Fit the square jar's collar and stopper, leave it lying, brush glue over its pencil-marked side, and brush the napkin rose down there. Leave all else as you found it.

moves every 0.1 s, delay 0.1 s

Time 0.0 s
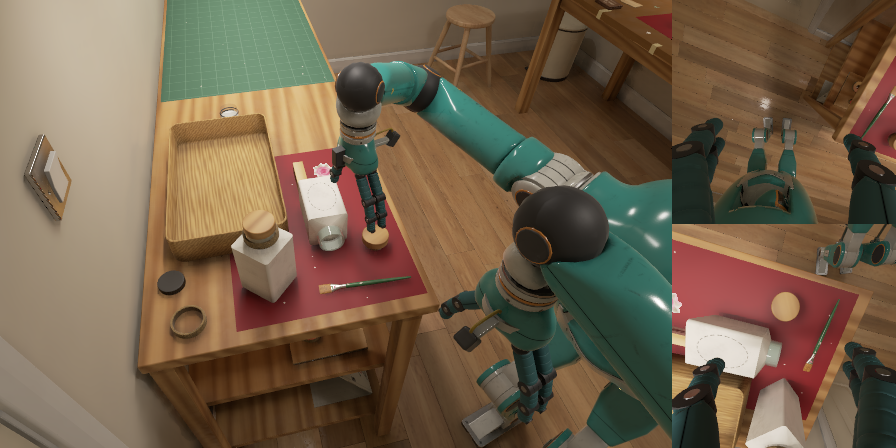C547 R508647401499600500553500415126t500425646i512574647m488574647e543623458 L549628313499600500447499585126t500575645i512426647m488426647e594598261

hold
R500497500 L500497500
R500489500e500491500 L501489500e498496502
R501480500e501482500 L501480501e498490503
R501475500499500501500e502476500 L501475501500500501500e499484504
R500475500e502475500 L501475500e500482505
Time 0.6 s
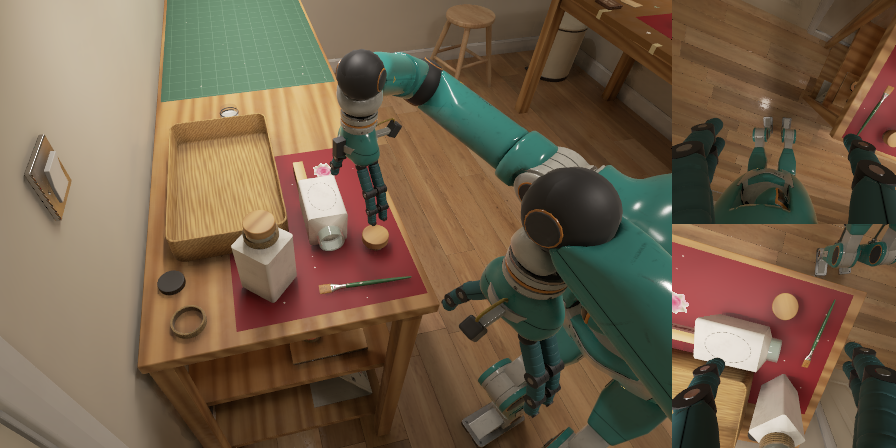C547 R509640401499600500553500415126t500425646i512574647m488574647e543619458 L549622314499600500447499585126t500575645i512426647m488426647e593596262

R500477500500500500500e502474500 L500477500e500482505
R499482500e503475501 L499483500e500484503
R499491500e503481502 L499492499500500499500e500490501
R500499500501500499500e501492501 L499499499e499498500
R500502500 L499502500
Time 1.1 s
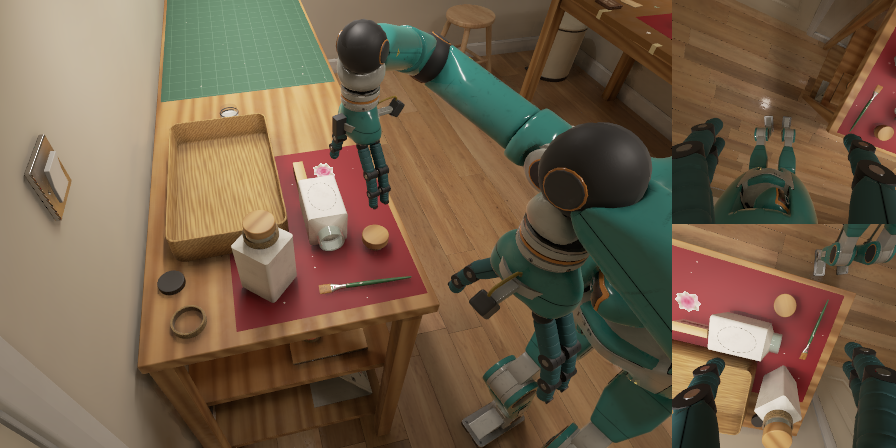C547 R508631401499600500553500415126t500425646i512574647m488574647e545606459 L549613313499600500447499585126t500575645i512426647m488426647e594587264

R500500500500500500500
hold
R500499500
hold
hold
hold
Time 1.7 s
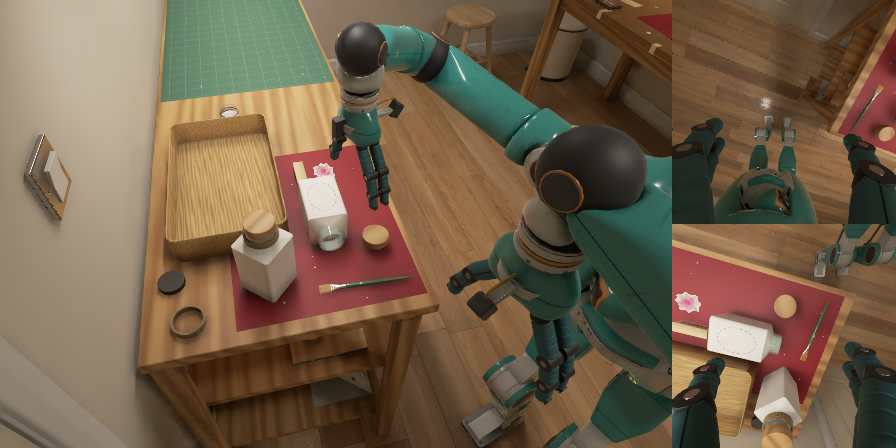C547 R508632401499600500553500415126t500425646i512574647m488574647e544606459 L549613313500600500447499585126t500575645i512426647m488426647e593588264

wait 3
B500499498
B502496493
B504491486
B506485478
B507480471
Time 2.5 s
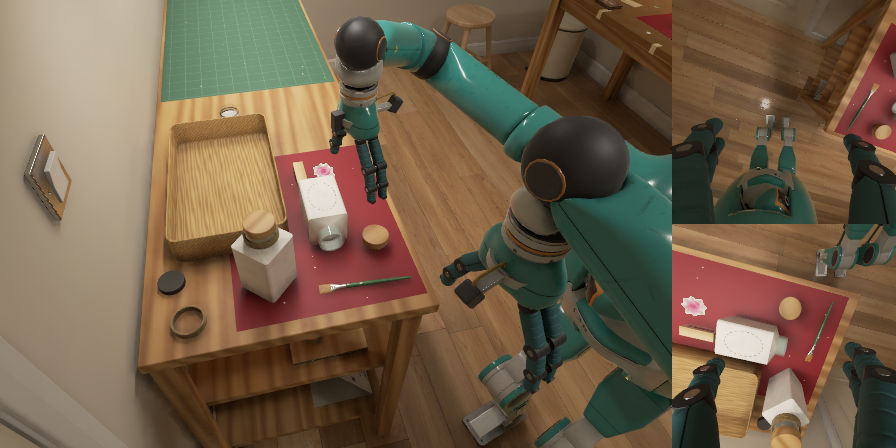C547 R508632406499600500551501414126t500425646i512574647m488574647e545606462 L545613317499600501450499587126t500575645i512426647m488426647e590588266

B509476464
B510473458
B511470453
B512467449
B513464445
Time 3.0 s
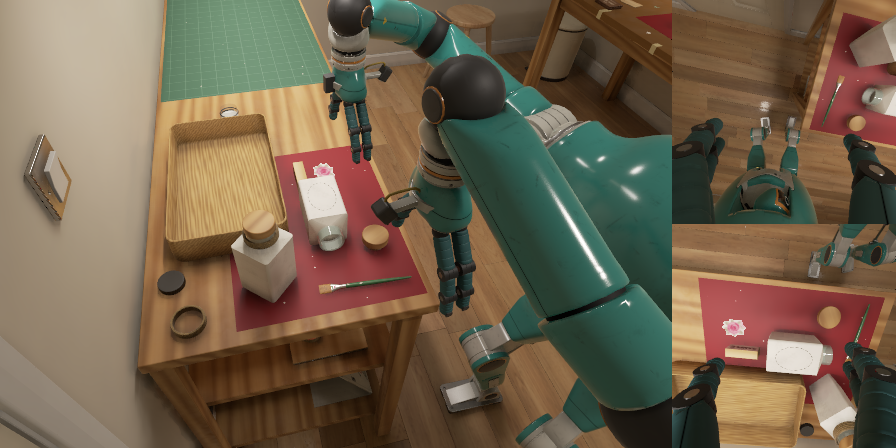C547 R504632437499600500537500407126t500425646i512574647m488574647e549606484 L528613343500600501463499593126t500575645i512426647m488426647e566588284

B514462442
B514462441
R500500500 B513462442
B513462442
B513463444
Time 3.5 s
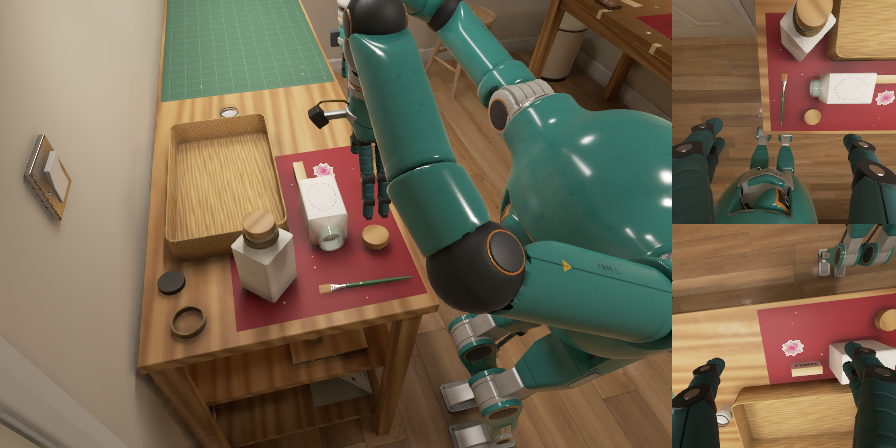C547 R508632480499600500516500401126t500425646i512574647m488574647e562606516 L511613384500600500484500599126t500575645i512426647m488426647e536588317

B513465447
B512468450
B511471454
B509474460
B508478467
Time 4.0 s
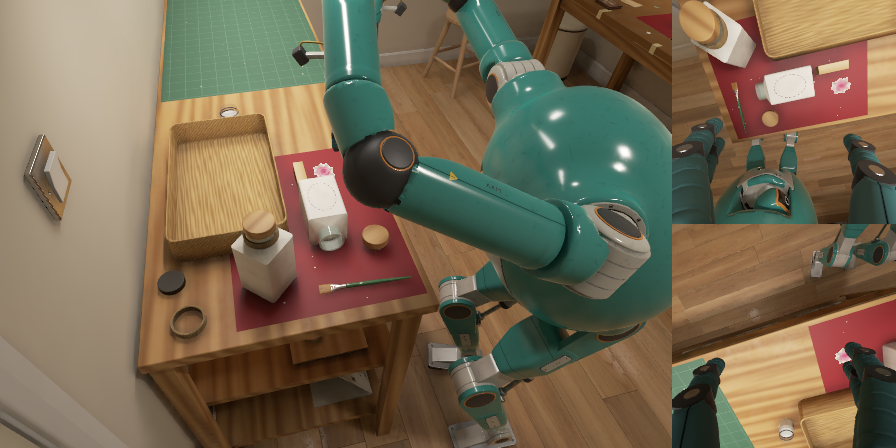C547 R518632517499600500497500400126t500425646i512574647m488574647e579606543 L503613421500600500503500600126t500575645i512426647m488426647e514588352

B507483474
B505488481
B503493488
hold
hold
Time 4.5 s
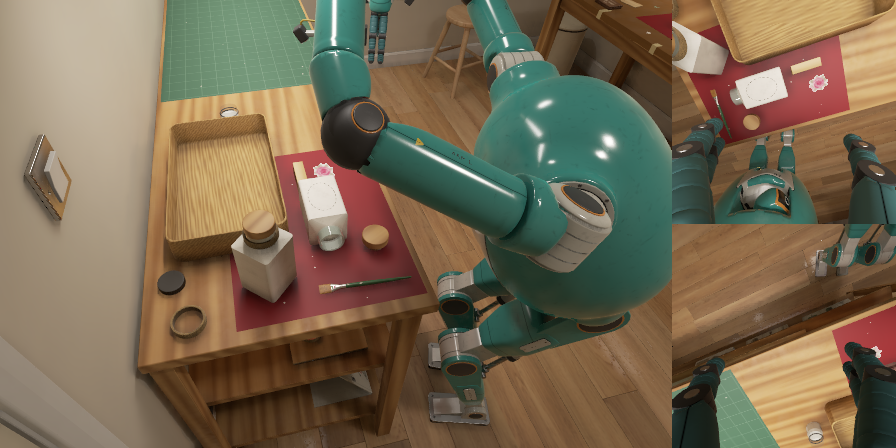C547 R525632531499600500490500401126t500425646i512574647m488574647e588606554 L502613437500600500511500599126t500575645i512426647m488426647e507588370

hold
hold
hold
Rt500505500i500495500m500495500 L488505494500501500500t500495500i500505500m500505500e500496491
Rt500512500i500488500m500488500 L475509487500502500500t500488500i500512500m500512500e501492482
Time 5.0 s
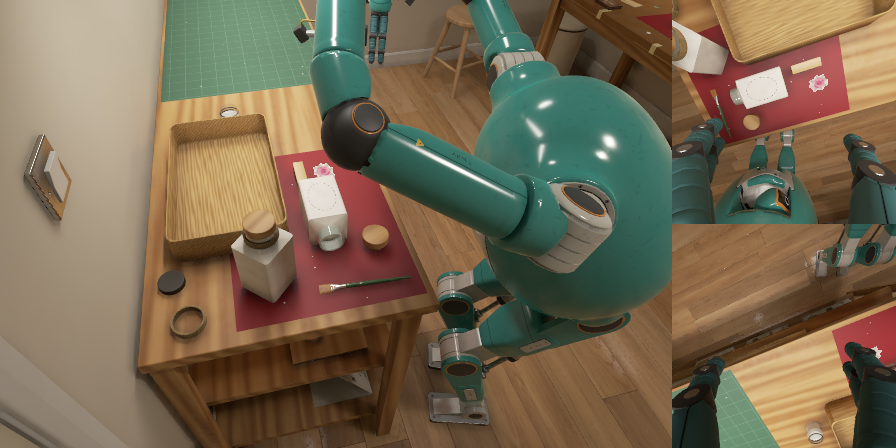C547 R525632530499600500490500401126t500425646i512573647m488573647e588606553 L502613436500600501511499599126t500575645i512426647m488426647e507588370

Rt500511500i500489500m500489500 L464513481500503500500t500488500i500512500m500512500e501492478
Rt500508500i500494500m500494500 L459515479500504500500t500490500i500511500m500511500e502492479
Rt500503501i500498501m500498501 L456516477500505500500t500493500i500510500m500510500e503491481
Rt500497500i500498500m500498500 L455517476500505501500t500495500i500504500m500504500e501496485
Rt500500499i500497499m500497499 L456517475500505501500t500495500i500504500m500504500e498504488
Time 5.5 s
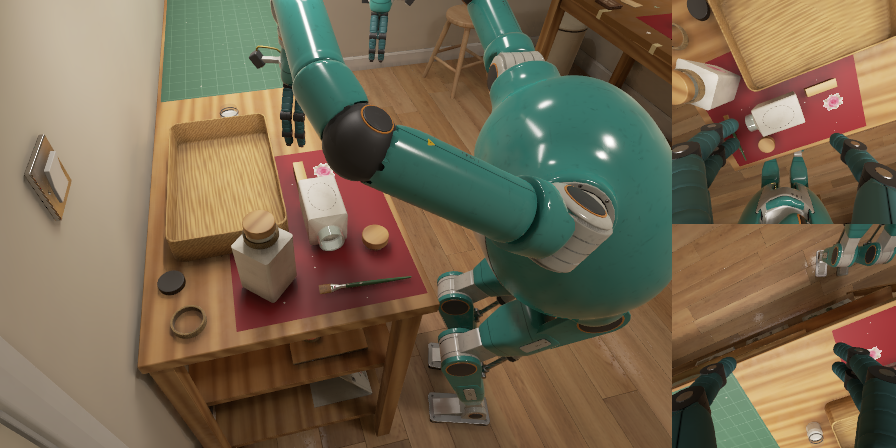C547 R525632530499600500490500401106t500438646i512562648m488562648e588606554 L482621426500600500518500598098t500559646i512444647m488444647e508584360

Rt500502499i500498499m500498499 L458518474500504500500t500502500e495512490
Rt500508501i500496501m500496501 L460519473500504500500t500494501i500510500m500510500
Rt500518501i500488501m500488501 L461519472500505501500t500497500i500501500m500501500
Rt500502500i500498500m500498500 L462520470500506501500t500492500i500505500m500505500
Rt500495499i500504499m500504499 L463520469500506501500t500500499i500497500m500497500
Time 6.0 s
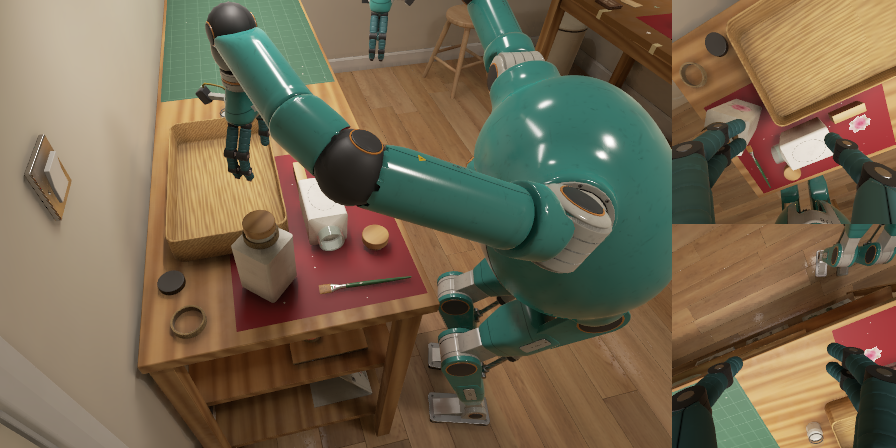C547 R525632530499600500490500401087t500449647i512552648m488552648e588606554 L460631411500600500527499596087t500553646i512450647m488450647e506589355

L465521467500505500500
L468521466500505500500
L471522464499506501500
L473523462499506501500
L475523460500506500500
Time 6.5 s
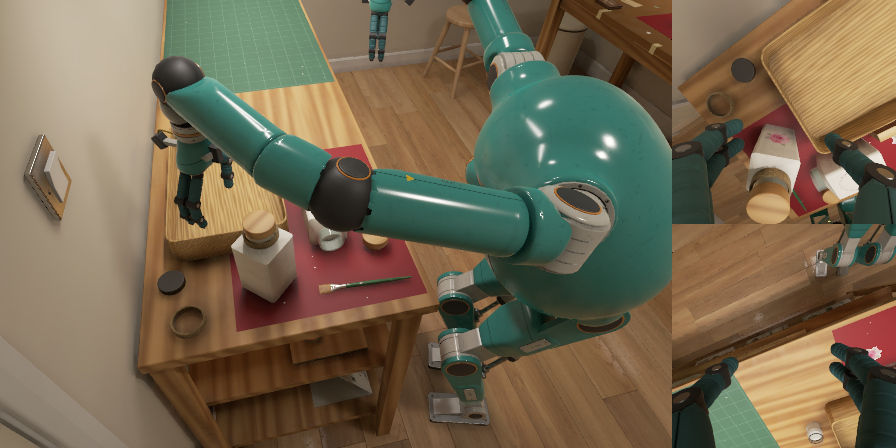C547 R525632530499600500490500401101t500441646i512559647m488559647e588606554 L443643392500600500537500593089t500554646i512448647m488448647e503597351

L478524459500506500500
L482524458500506501500
L486524457500507501500
L490524455499507500500
L492524456499506500500
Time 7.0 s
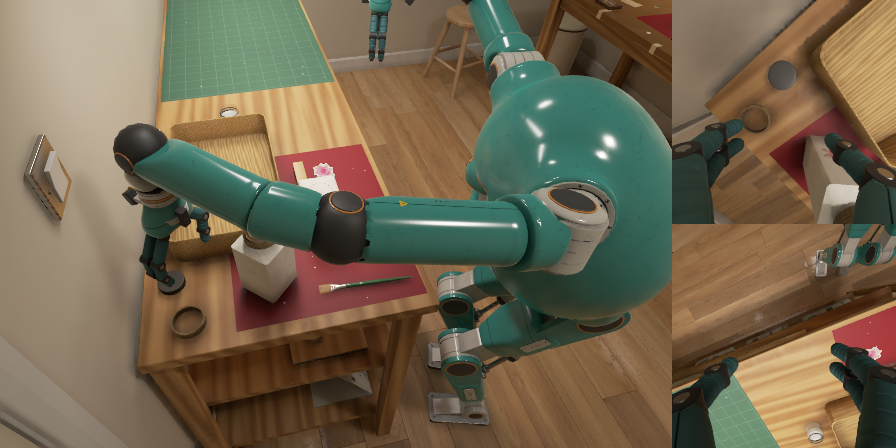C547 R525632530499600500490500401101t500440646i512559647m488559647e588606554 L433656369500600501548499588089t500554646i512448647m488448647e502605344

L495520464500505500500
L496514472500504500500
L498507485
hold
hold
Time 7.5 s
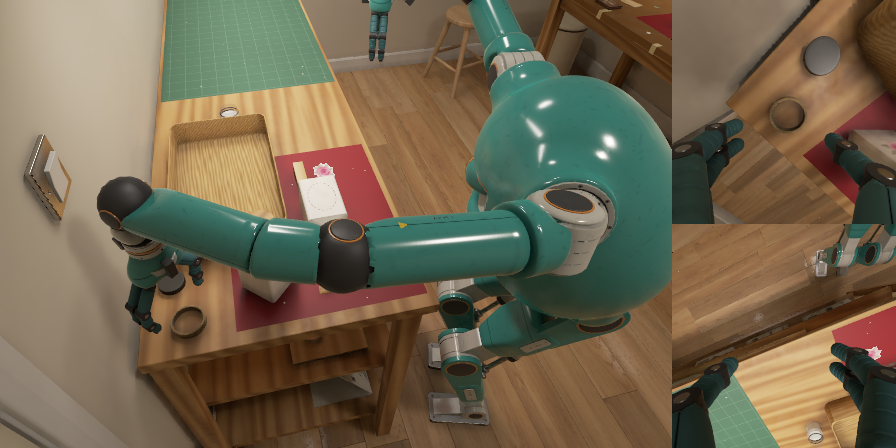C547 R525632530499600500490500401101t500440646i512559647m488559647e588606554 L431664355500600500554500584089t500554646i512448647m488448647e503610337

hold
L500500500
R500501500
R499503500499500500500
R498505500497500500500
R498508499495500500500e498514503
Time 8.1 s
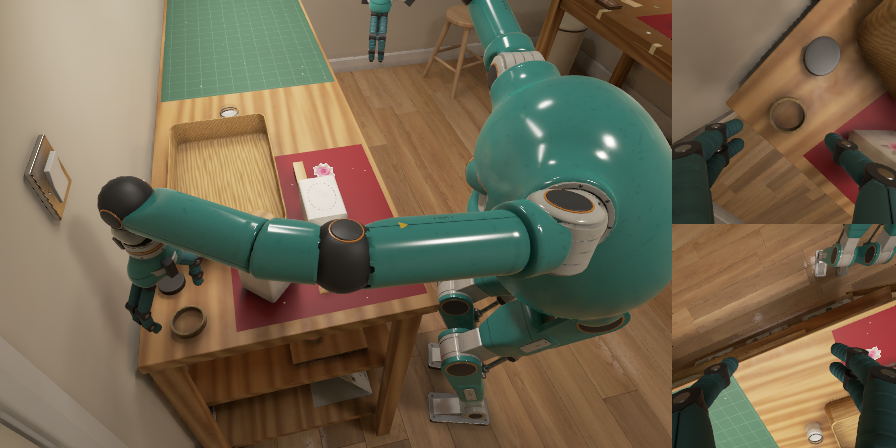C547 R524633530499600499490499401101t500440646i512559647m488559647e588606554 L431664355500600500554500584089t500554646i512448647m488448647e503610337

R496512498494500501500e497520504
R494515496493499501500e494520503
R493517494491498500500e494524503
R490520490489497500500e490527502
R487522486488497500500e486530500 Le500499500
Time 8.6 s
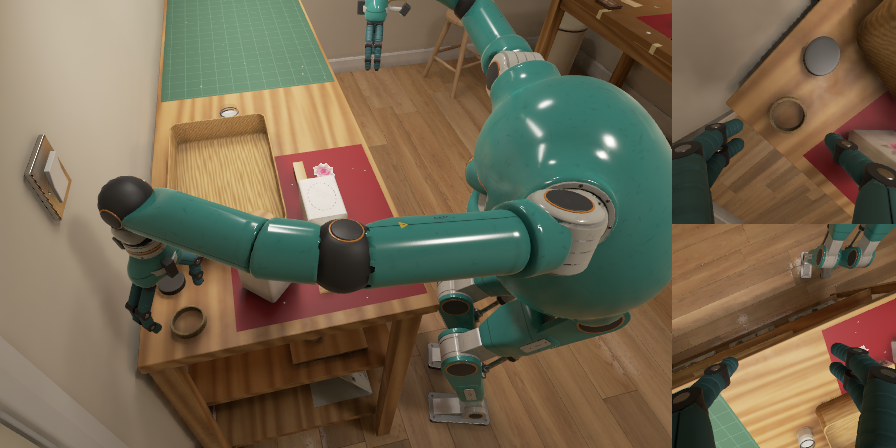C547 R522640528499599486492486401101t500440646i512559647m488559647e586615555 L431664355500600500554500584089t500554646i512448647m488448647e503610337

R485523480488495500500e480533498
R482524473488493500500e475535495
R479524466487492500500e472534492
R477522458487490499500e467533488
R477519451487487499500e463531484
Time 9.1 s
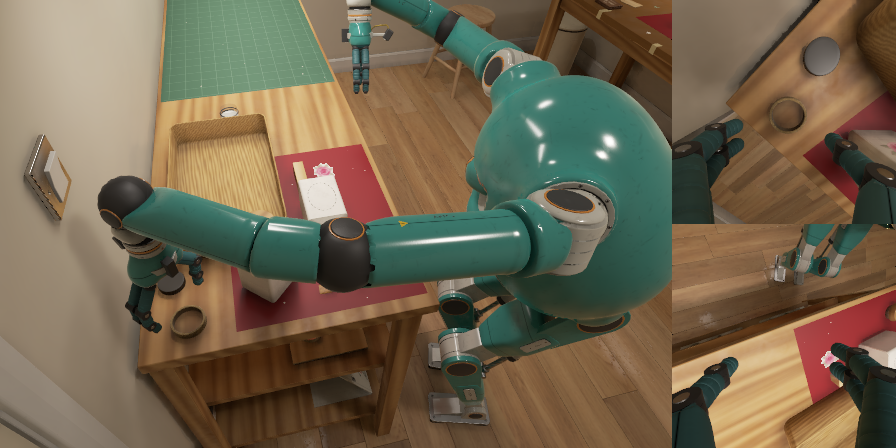C547 R512653513503593463503463407101t500440646i512559647m488559647e575633553 L431664355500600500554500584089t500554646i512448647m488448647e503609337

R476514448489484501500
R476510447491480503500
R476505447493478504500e456509474
R478502446495477505500e456501472
R480499443497475506500e456495470
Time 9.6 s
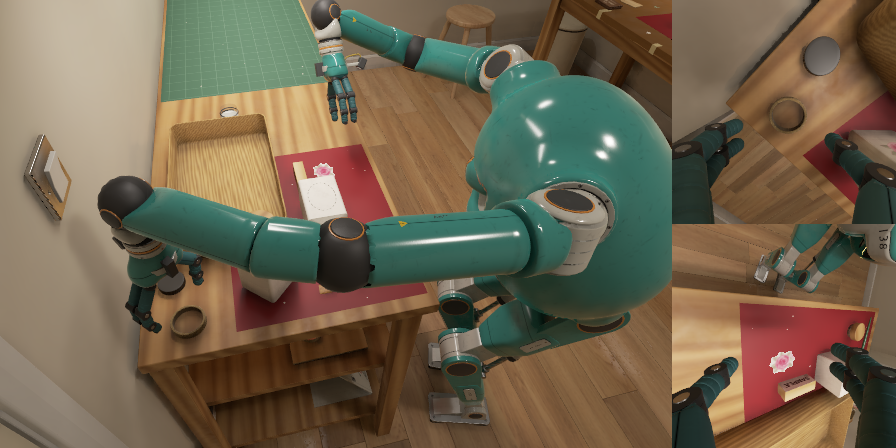C547 R500658485517586452534449421101t500440646i512559647m488559647e552644541 L431664355500600500554500584089t500554646i512448647m488448647e503609337

R484497441498474506500e456491466
R487494440500474507500e457486463
R490493440502474507500e460481460
R494494442503474507500e464477459
R497493445505475508500e468473457
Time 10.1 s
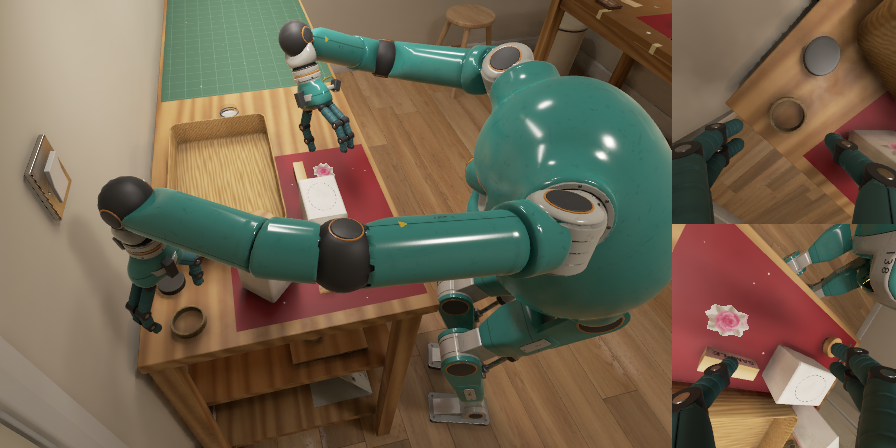C547 R493656453529589463573455448101t500440646i512559647m488559647e529638521 L431664355500600500554500584089t500554646i512448647m488448647e503610337

R500493449507476509500e473470457
R502493452508476509500e477467456
R503494457509477509500e482465457
R503495462510479509500e487465459
R503494468511480509500e492465461
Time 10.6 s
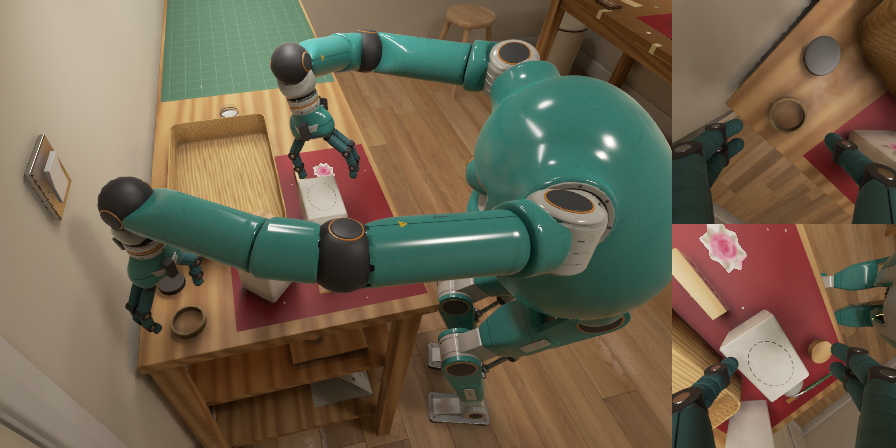C547 R494653427525596490595474482101t500440646i512559647m488559647e515621497 L431664355500600500554500584089t500554646i512448647m488448647e503610337

R503495473511482509500e495468461
R502494477511484509500e499469465
R501495480511486508500e501472466
R499495484511487508500e504474470
R499495487510489507500e505477473
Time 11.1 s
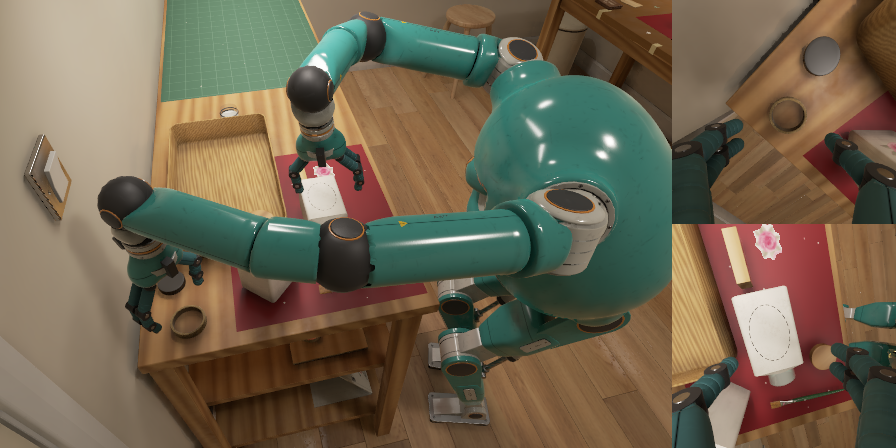C547 R495650415509598516599490508101t500440646i512559647m488559647e513604477 L431664355500600500554500584089t500554646i512448647m488448647e503610337

R499494490509491507500e506478476
R499496493508493506500e506483481
R498496494506494505500e506485486
R498496496505495504500e505488488
R499497497504497502500
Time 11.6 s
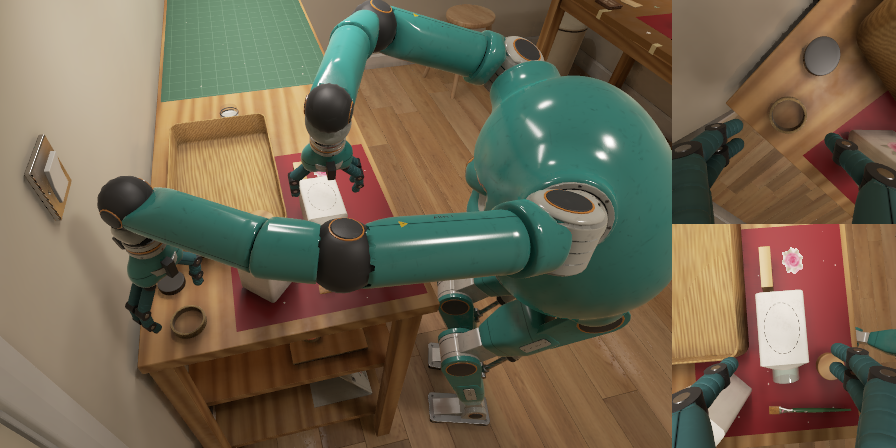C547 R494648410494595531598499522101t500440646i512559647m488559647e516594465 L431664355500600500554500584089t500554646i512448647m488448647e503610337

R499499499502498501500
hold
R500500500
hold
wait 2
R500510504e500498503 L501511503
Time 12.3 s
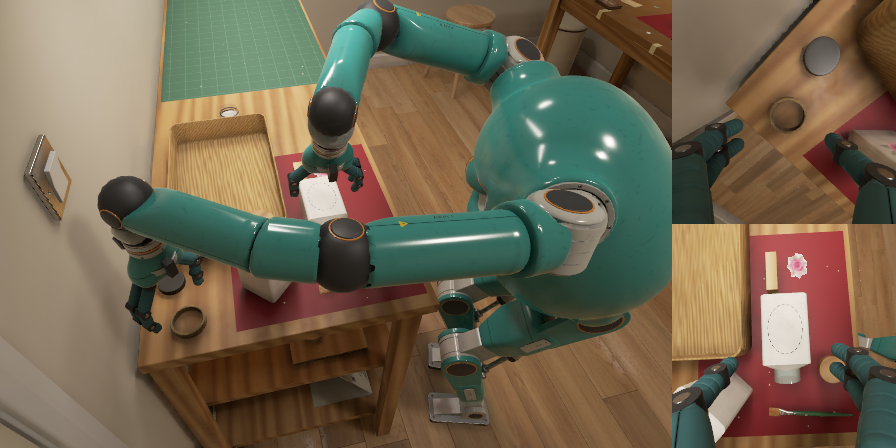C547 R494647410492594533597500525101t500440646i512559647m488559647e517592463 L431664355500600500554500584089t500554646i512448647m488448647e503610337

R500521507e500498506 L503523505
R499527509e498504508 L503528505
R500529510 L502527503
R500528510 L501524501
R499525509 L501522500
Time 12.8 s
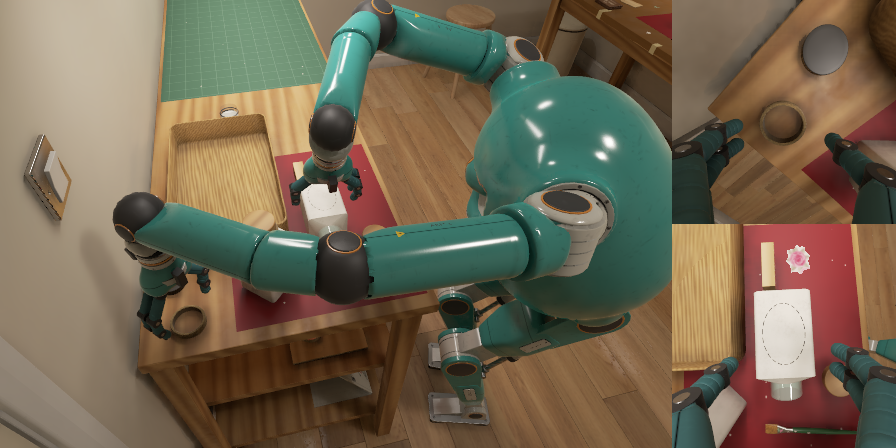C547 R493658413492594533597500525101t500440646i512559647m488559647e516594466 L432674357500600500554500584089t500554646i512448647m488448647e503614335

R499523508500501500500 L500518500
R498521507 L500513500
R498519507 L500507500
R499516506
R499514505
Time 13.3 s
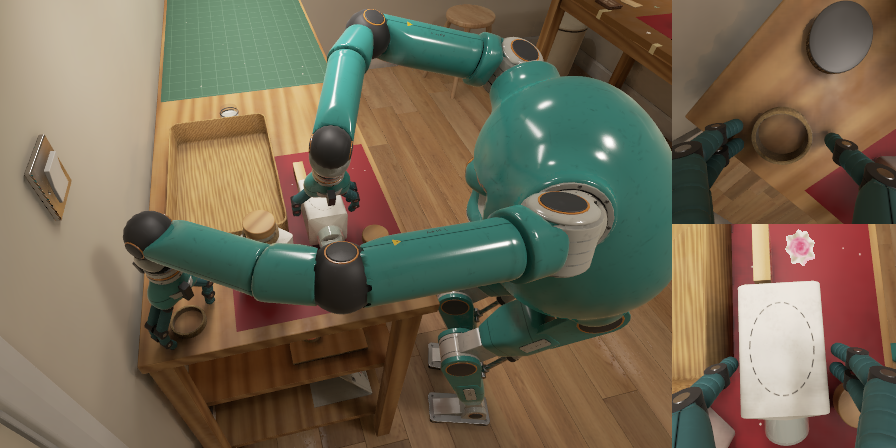C547 R493670418492594533597500524101t500440646i512559647m488559647e514600469 L432683357500600500554500584089t500554646i512448647m488448647e503618335

R499513504
R499508503
hold
R500500500
hold
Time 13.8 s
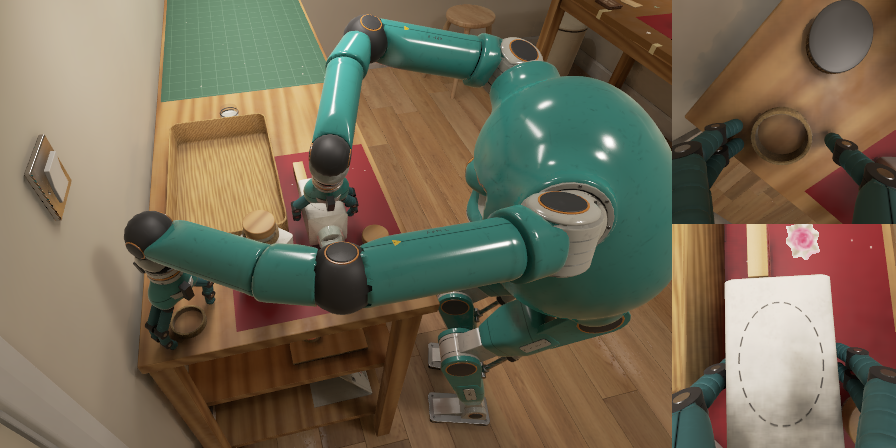C547 R492675420492594533597500524101t500440646i512559647m488559647e514603471 L432683357500600500554500584089t500554646i512447646m488448647e503618334

Li500499500
Li500499499
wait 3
Rt500509500i500492500m500492500 Lt500492500i500510501m500507500
Rt500513500i500488500m500488500 Lt500488500i500513501m500511500
Ri500488500m500488500 L500501500i500513501m500511500
Ri500488500m500488500 Lt500493500i500512500m500511500
Rt500495500i500499500m500499500 Lt500495500i500512500m500512500
Rt500506500i500494500m500494500 Lt500495500i500512500m500512500
